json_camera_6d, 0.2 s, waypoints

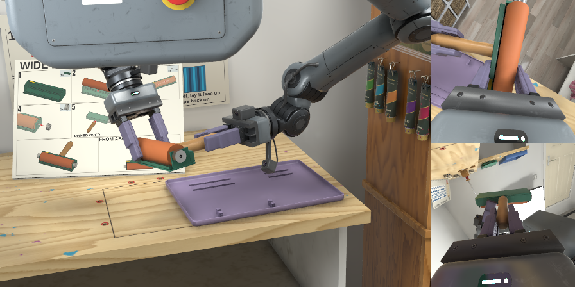R -19 -4 1310, -82 25 -51, 55 16 -82, 24. L -123 11 1287, 38 91 -16, -82 25 -52, 52. Base. Camera 1444, -4 -94 -33
{"right": {"position": [-0.019, -0.004, 1.310], "rotation": [0.126, 0.954, 0.273, 0.553, 0.161, -0.817], "gripper": 0.024}, "left": {"position": [-0.123, 0.011, 1.287], "rotation": [0.431, -0.326, -0.841, -0.821, 0.246, -0.516], "gripper": 0.052}, "base": [0.000, 0.000, 0.000]}

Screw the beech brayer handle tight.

{"right": {"position": [-0.018, -0.004, 1.310], "rotation": [0.348, 0.933, -0.096, 0.455, -0.257, -0.853], "gripper": 0.014}, "left": {"position": [-0.122, 0.007, 1.286], "rotation": [0.478, -0.214, -0.852, -0.818, 0.246, -0.521], "gripper": 0.012}, "base": [0.000, 0.000, 0.000]}
